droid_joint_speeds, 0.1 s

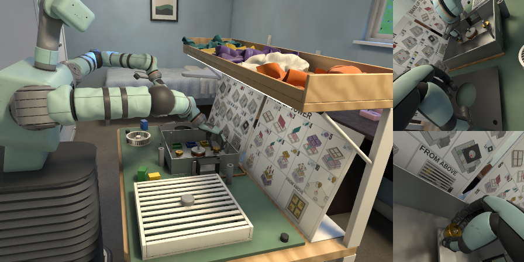R joints 105 23 -96 69 85 -102 144, 663 -40 52, 16 -12 -98, 80 -57 20, 24, tips 14 20 105, 18 57 105, 3 58 105. L joints 57 93 -38 115 122 -63 3, 498 286 145, 1 0 -100, -64 77 0, 19, tips 14 -17 90, 14 -61 92, 5 -36 62. Torso joints 158. Base. Camera 296 -978 521, 27 89 -37, 96 -27 4

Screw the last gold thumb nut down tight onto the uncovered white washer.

[-0.23, 0.85, 0.13, 0.92, -1.36, 1.75, -1.83, 0.65, 0.008, -0.021, 0.002, 0.000, 0.015, -0.001, 0.000, 0.018, 0.000, -0.01, 0.00, 0.00, -0.01, 0.02, 0.01, -0.03, 0.76, 0.000, 0.000, 0.000, 0.000, 0.000, 0.000, 0.000, 0.000, 0.000, -0.001, 0.000, 0.000, 0.00]
